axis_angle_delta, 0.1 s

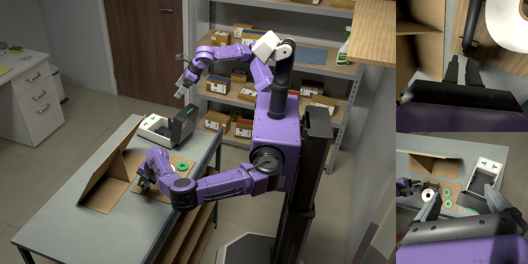R 490 -239 368, 56 11 -82, 17 -99 -1, 94. L 584 98 68, 41 -8 -91, -89 18 -42, 20. Base. Camera 138 1151 1222, 15 -78 -61, -98 -18 0

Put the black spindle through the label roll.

right position: 0.0 0.0 0.0
left position: 0.0 -0.2 -0.6
